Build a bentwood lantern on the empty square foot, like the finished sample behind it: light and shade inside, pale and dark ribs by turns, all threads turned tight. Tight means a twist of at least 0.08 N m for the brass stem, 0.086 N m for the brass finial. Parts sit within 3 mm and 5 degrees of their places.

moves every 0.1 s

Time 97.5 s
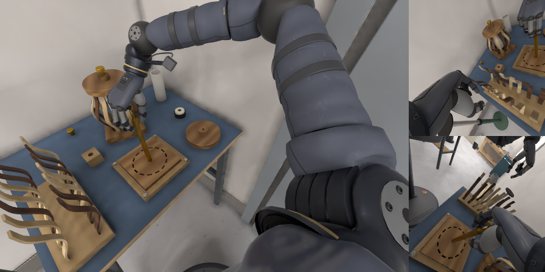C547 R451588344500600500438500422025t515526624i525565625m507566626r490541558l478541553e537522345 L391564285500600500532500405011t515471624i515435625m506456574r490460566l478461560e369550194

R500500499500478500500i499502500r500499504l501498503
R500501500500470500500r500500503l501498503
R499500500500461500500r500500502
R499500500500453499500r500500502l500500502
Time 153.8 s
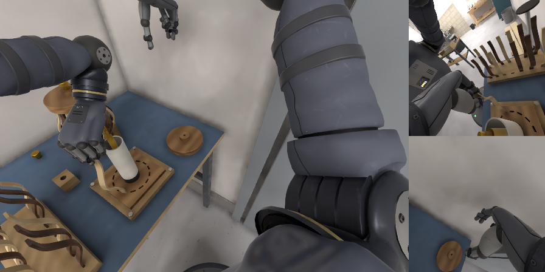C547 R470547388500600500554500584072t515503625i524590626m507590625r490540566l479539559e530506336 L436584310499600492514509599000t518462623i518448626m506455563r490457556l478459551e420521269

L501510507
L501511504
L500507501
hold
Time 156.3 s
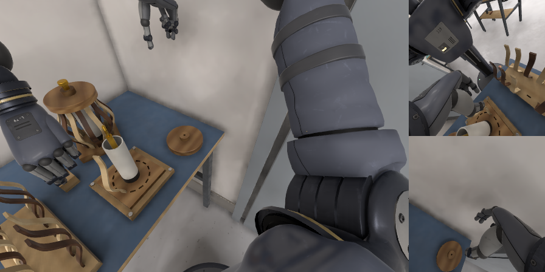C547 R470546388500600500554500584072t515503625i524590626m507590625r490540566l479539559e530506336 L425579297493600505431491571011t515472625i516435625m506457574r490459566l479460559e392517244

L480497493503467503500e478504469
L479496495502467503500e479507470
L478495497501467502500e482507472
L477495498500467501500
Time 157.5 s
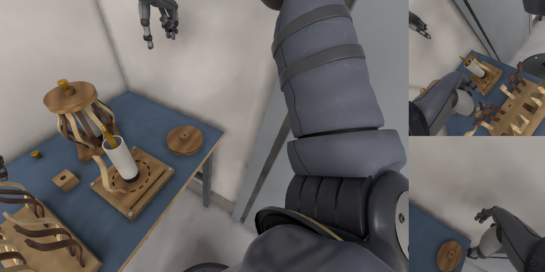C547 R470546388500600500554500584072t515503625i524590626m507590625r490540566l479539559e530506336 L397576292499600498423498436011t515472625i516435625m506457574r490459566l479460560e374524203

L481499495506472495500
L483502497506475496500e500505471
L488511499505483497500e500505480
L494520500503491498500e499507490
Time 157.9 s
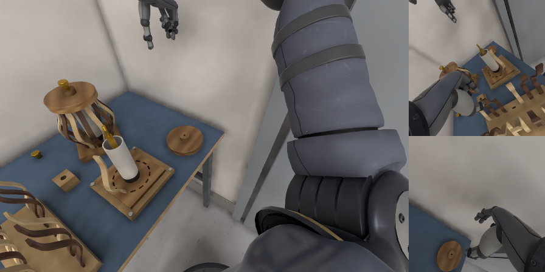C547 R470546388500600500554500584072t515503625i524590626m507590625r490540566l479539559e530506336 L390579291504600507447508415011t515472625i516435625m506457574r490459566l479460560e374527191

L497523500502496499500e498509496
L499521500e497511499
L500516500e497511500
L500511500500500501500e497510501
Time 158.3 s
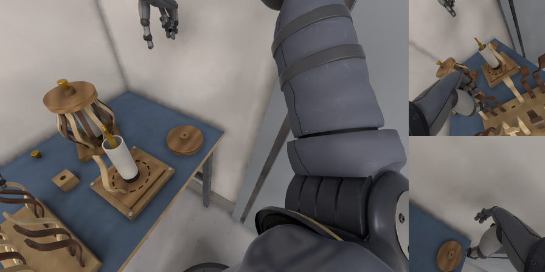C547 R470546388500600500554500584072t515503625i524590626m507590625r490540566l479539559e531506336 L390587291505600508449509414011t515472625i516435625m506457574r490459566l479460560e373531190

hold
L501502500
hold
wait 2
Lt500494500i500504500
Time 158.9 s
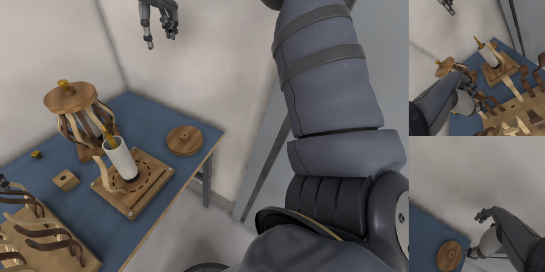C547 R470547388500600500554500584072t515503625i524590626m507590625r490540566l479539559e531506336 L390588291504600508449509414011t515472625i516435625m506457574r490459566l479460560e372533190

hold
Lt500494500i500504500
Lt500495500i500505500
Lt500495500
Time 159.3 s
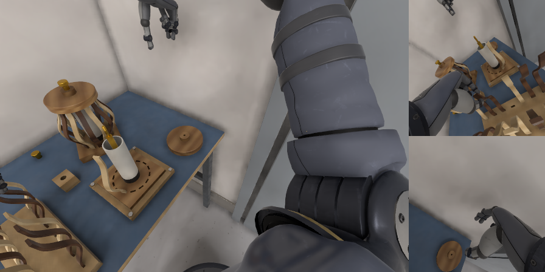C547 R470547388500600500554500584072t515503625i524590626m507590625r490540566l479539559e531506336 L390588291504600508449509414002t515465625i516440625m506457574r490459566l479460560e372533190

Lt500495500i501505500
Lt500495500i501505500
Li501505500
Lt500497499i500503500
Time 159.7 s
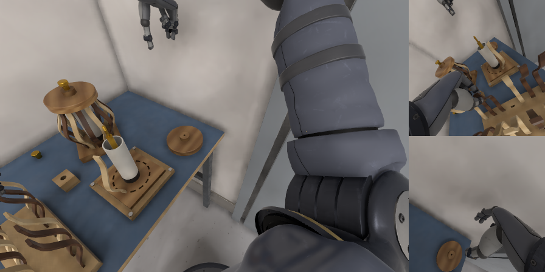C547 R470547388500600500554500584072t515503625i524590626m507590625r490540566l479539559e531506336 L390588291504600508449509414000t515461625i516444626m506457574r490459566l479460560e372533190

L500500500t501490497i501508497m500500499r500500499l500500499
Lt501483494i502514494m500500497r500500497l500500497
Lt502479491i503518491
Lt502480492m500500497r500500497l501500497
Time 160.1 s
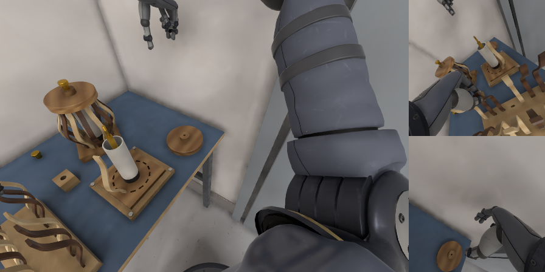C547 R470547388500600500554500584072t515503625i524590626m507590625r490540566l479539559e531506336 L390588291504600508449509414000t515459624i516445625m506457571r490459563l479460557e372533190

L500493500t502480492i503519492m500500497r500500497l501499498
L500481500m500500497l501499498
L501472500500499500500m500500497r500500497l500500498
L503467501500496500500t502481492i492518491m500500497l500500498
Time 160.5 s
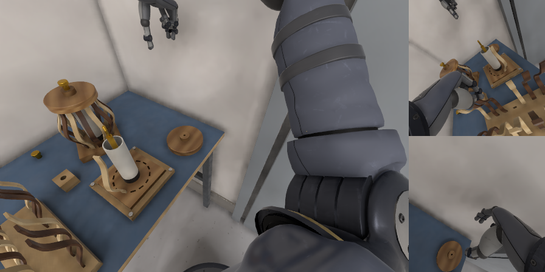C547 R470547388500600500554500584072t515503625i524590626m507590625r490540566l479539559e531506336 L390582291504600508450509414000t514448621i524457622m506456568r490459561l479460555e373531189

L505473502500490500500t503492497i495504498m500500497r500500497l500500498e506483496
L508484503500481500500m500500497r500499497l500499498e507482494
L511493504500474500500i498505497m500500497l500499498e506487494
L512498504500472500500i501507496m500500497e504491497
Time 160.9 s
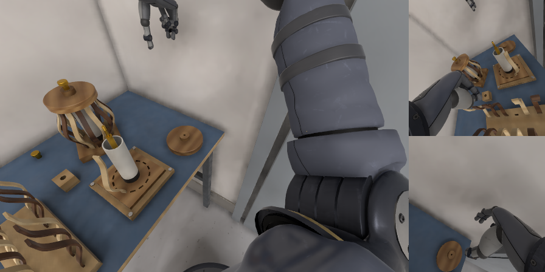C547 R470546388500600500554500584072t515503625i524590626m507590625r490540566l479539559e530506336 L394573293501600509479509403000t508447620i518457621m506455566r491459557l479459552e375524187

L511500504500471500500m500500497r499499499l500499499e504489502
L511501503500471499500t508496499i500503499m500500497r499499498l500499499e503489507
L511500503500471499500t506504502i499494503m500500497r500499498l500499498e503489512
L510499504500471500500t506507503i500492504m500501499r500499500l500501500
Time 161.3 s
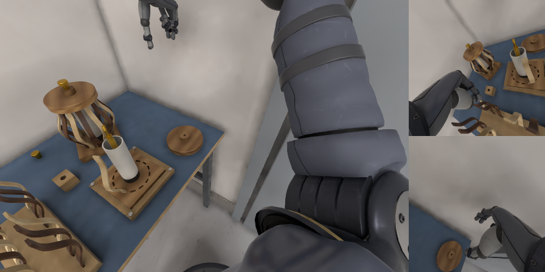C547 R470546388500600500554500584072t515503625i524590626m507590625r490540566l479539559e530506336 L398574294498600508522508403000t508449620i518456622m506454563r490458555l478458550e377520189

L510499504500471500500m500501501r500500502l501501502
L510499504500471500500t506505502m500501503r500501503l501501503
L510499504500471500500t505504501m500501503r500501503l501501503
L510499504500471500500i500495502m500501503e515475535
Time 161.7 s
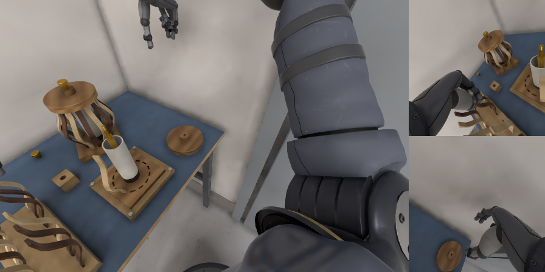C547 R470546388500600500554500584072t515503625i524590626m507590625r490540566l479539559e530506336 L402573295495600507561508421000t509450620i519454623m506456566r490458559l479459553e381511201

L510499504500472500500t504504501i501495502r500500502l500501502e518476537
L510500504500472500500t504505502l500500501e520479538
L510500504500471500500m500500501e522482538
L509500504500471500500t503505502i501495503
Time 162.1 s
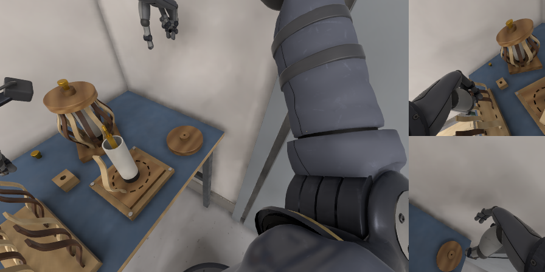C547 R470546388500600500554500584072t515503625i524590626m507590625r490540566l479539559e530506336 L406573297493600505586509449000t509450620i520454623m506456567r490458560l478460555e389502217

L509500504500472500500
L509501504499472500500
L509501504499472500500
L509501505500472500500e522497532
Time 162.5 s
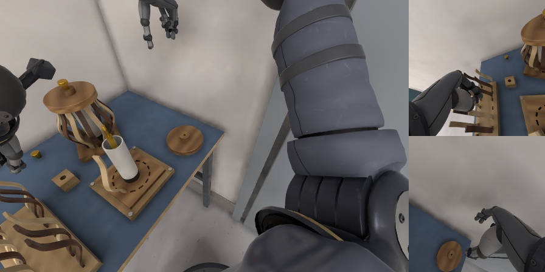C547 R470546388500600500554500584072t515503625i524590626m507590625r490540566l479539559e530506336 L410573298492600501599508490000t509452620i520453624m506456568r490458560l479460555e398499232

L509502505500472500500i500496502e522498530
L509503504500471500500t502503501
L509503504500472500500i501496501
L509503504500472500500t502502501i501498501e521503523
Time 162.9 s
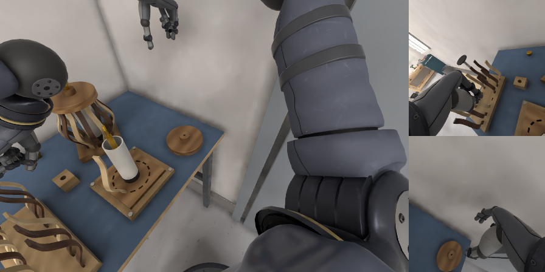C547 R470547388500600500554500584072t515503625i524590626m507590625r490540566l479539559e530506336 L414575300492600497592509537000t509453620i521453624m506456568r490458560l479460555e407500244

L509503504500472500500e520503521
L510502504500472500500e514507520
L510503504500472500500e510511519
L509504504500472500500e509512517
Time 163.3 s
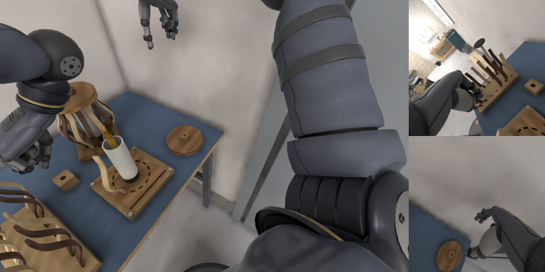C547 R470546388500600500554500584072t515503625i524590626m507590625r490540566l479539559e530506336 L418576302493600494572509569000t509452620i521452625m506456568r490458560l479460555e414502253

L511505507500474499500e506516518
L514505512500478499500e511515520
L514506516500484500500e520510519
L514506518500492500500
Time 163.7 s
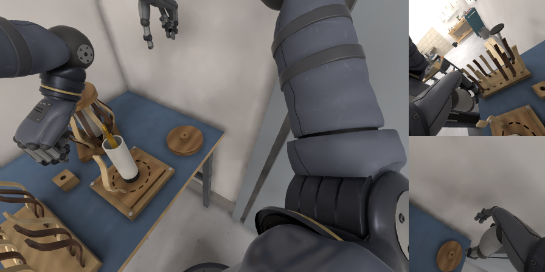C547 R470546388500600500554500584072t515503625i524590626m507590625r490540566l479539559e531506336 L424578307496600492545509589000t509452620i521452625m506456568r490458560l479460555e420508261

L512505516
L508504512
L503502507
L501501502
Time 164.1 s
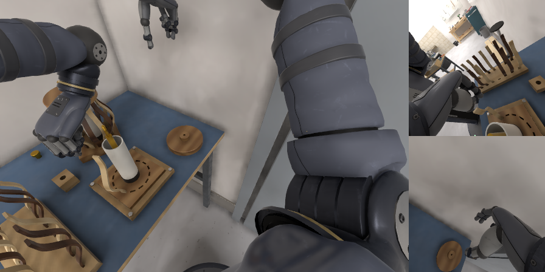C547 R470546388500600500554500584072t515503625i524590626m507590625r490540566l479539559e530506336 L428580312496600492543509590000t509452620i521452625m506456568r490458560l479460555e424512266

hold
hold
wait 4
L500500500t502503501i501497501m500500501l500500501
L499500500500501500500t502510502i500492502m500500503r500500502l500500502
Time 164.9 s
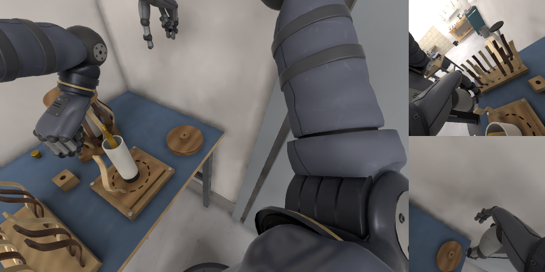C547 R470546388500600500554500584072t515503625i524590626m507590625r490540566l479539559e530506336 L428580312496600492544509590000t509452620i521452625m506456568r490458560l478460555e424512266

L496500498500509500500t502518502i500485503m500500505r500501505e490501497
L492500495500519500500t501518501i498483502m500500505l500500502e480502492
L489500492500527500500t501511501i498489500r500501503l500500502e472504488
L488499492500531500500t501505501e471502484
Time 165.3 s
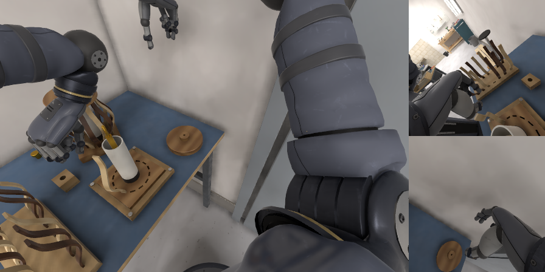C547 R470546388500600500554500584072t515503625i524590626m507590625r490540566l479539559e530506336 L424580310494600493565509576011t511471622i520434628m506456574r490460565l478460557e416513263

L487499492500533500500t502501501i499499499r500500501e476494481
L487499492500533500500i499500500l500501501e480488477
L487497491501533500500i498501500e480487474
L487497491500533500500i498501499l501501501e478489471
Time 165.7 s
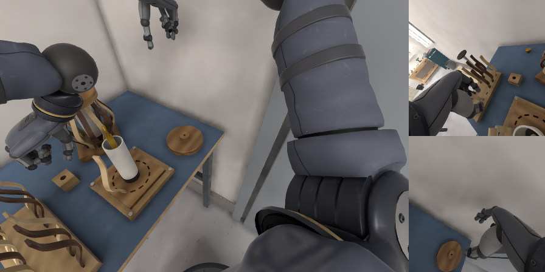C547 R470546388500600500554500584072t515503625i524590626m507590625r490540566l479539559e530506336 L418579307492600497593508535012t513472623i518434627m506456574r490460566l478461559e406509253

L487497491500533500500t501500501i498501499e477491469
L487497492500533499500i498500499e476493466
L487497492500533499500i499500500
L486497492500533500500t501499500i499500499
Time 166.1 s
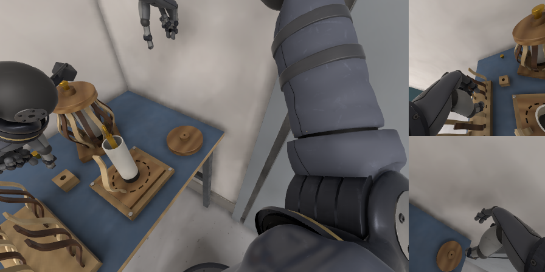C547 R470546388500600500554500584072t515503625i524590626m507590625r490540566l479539559e530506336 L414578304493600501599507491012t514473624i516435626m506456574r490460566l479461559e395506238

L486497491500533500500i499500500
L487498491500532500500e474508455
L487498492500533500500e476511453
L487498492500533500500e477516452
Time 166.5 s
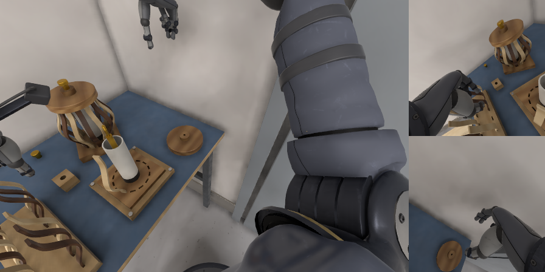C547 R470546388500600500554500584072t515503625i524590626m507590625r490540566l479539559e531506336 L407577301494600504579507439011t515472624i515435626m506456574r490460566l479461559e384510219

L486499492500533500500e478521451
L486500492500533500500e482524453
L486500492500533499500e486525456
L486500492500533499500e490524461
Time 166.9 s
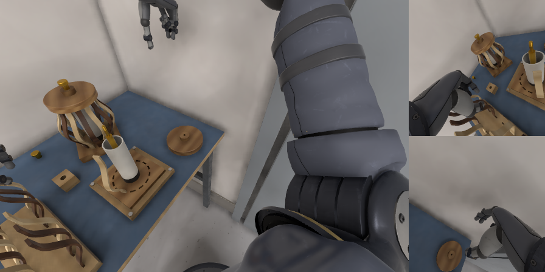C547 R470546388500600500554500584072t515503625i524590626m507590625r490540566l479539559e531506336 L401577297497600506540507409011t515472624i515435626m506456574r490460566l479461559e376520200

L486499492500533500500e493522467
L486498492501533500500e495522475
L486497492501533500500e495521482
L486497492501533500500e496518491
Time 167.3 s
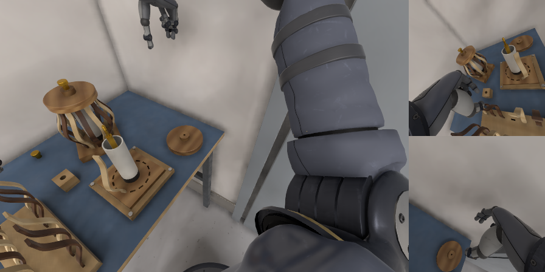C547 R470546388500600500554500584072t515503625i524590626m507590625r490540566l479539559e530506336 L395576294501600508492508401011t515472624i515435626m506456574r490460566l479461559e373529188

L487499493501531500500
L489502494501528500500
L492511496500520500500
L495520498500512500500
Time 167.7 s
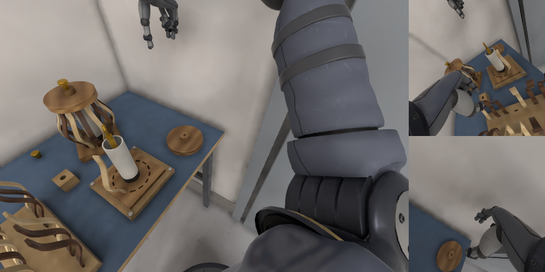C547 R470546388500600500554500584072t515503625i524590626m507590625r490540566l479539559e531506336 L390577291504600508454509412011t515472624i515435626m506456574r490460566l479461559e372535189

L498523499500506501500
L500521499
L501517499
L500512500500500500500
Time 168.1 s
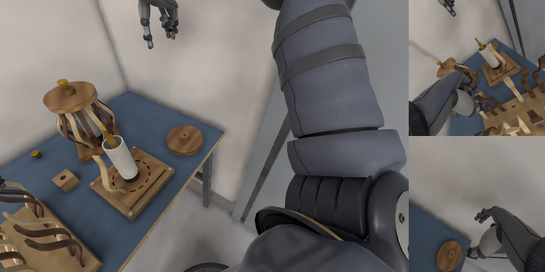C547 R470546388500600500554500584072t515503625i524590626m507590625r490540566l479539559e531506336 L390586291504600507449508414011t515472624i515435626m506456574r490460566l479461559e371539189

L500506500
hold
hold
L499500501
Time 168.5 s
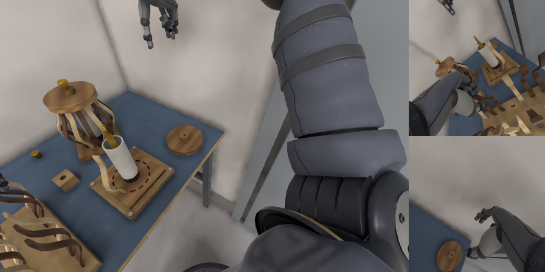C547 R470546388500600500554500584072t515503625i524590626m507590625r490540566l479539559e530506336 L390588291504600507449509414011t515472624i515435626m506456574r490460566l479461559e371540189

L497500502
hold
hold
hold
Lt500497500i500506499
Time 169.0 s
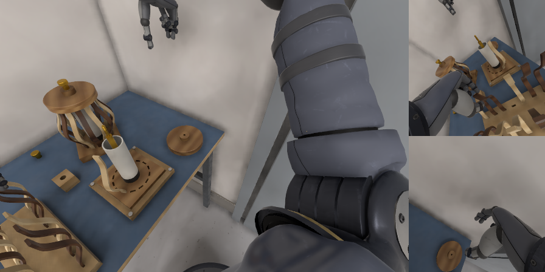C547 R470546388500600500554500584072t515503625i524590626m507590625r490540566l479539559e530506336 L389588292504600507449509414011t515472624i515435626m506456574r490460566l479461559e371540190

Lt500496500i500506500
Lt500496500i500506500
Lt500496500i500505500
Lt500496500i501506500
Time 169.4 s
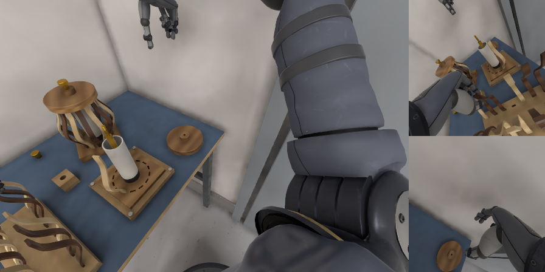C547 R470546388500600500554500584072t515503625i524590626m507590625r490540566l479539559e530506336 L389588292504600507449509414002t515467624i516442626m506456574r490460566l479461559e371540190

Lt500496500i501506500
Lt500496500i501506499
Lt500496500
Lt500498499i500504499
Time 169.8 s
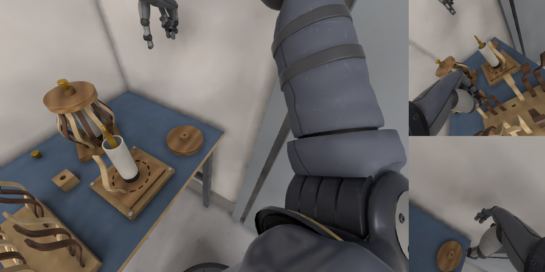C547 R470546388500600500554500584072t515503625i524590626m507590625r490540566l479539559e530506336 L389588292504600507449509414000t515464625i517447626m506456574r490460566l479461559e371540190

Lt501491496i501510496m500500498r500500498l500500499
Lt502484494i503517493m500500497r500500497l500500497
Lt502482493i503518492m500500497l501500497
Lm500500497r500500497
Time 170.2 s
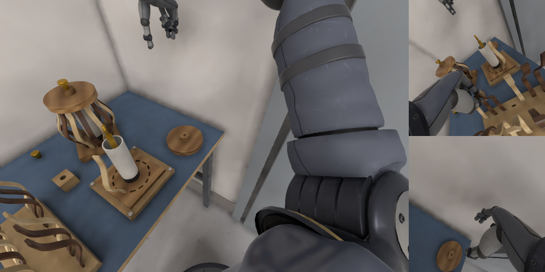C547 R470546388500600500554500584072t515503625i524590626m507590625r490540566l479539559e530506336 L389588292504600507449509414000t515463624i518449625m506456571r490460563l479461557e371540190

Lm500500497r500500497l501499498
Lm500500497l500500498
Li500517492m500500497r500500497l500500498
Lm500500497l500500498
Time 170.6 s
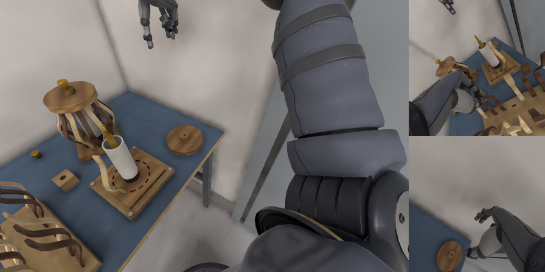C547 R470546388500600500554500584072t515503625i524590626m507590625r490540566l479539559e530506336 L389588292504600507449509414000t516463624i518449625m506456567r491460560l479461554e371540190

Lt500487496i500514494
Lt501496499i501505499m500500501r500500501l500500501
Lt501501500i502499500m500500502
Lt501502500i502498500
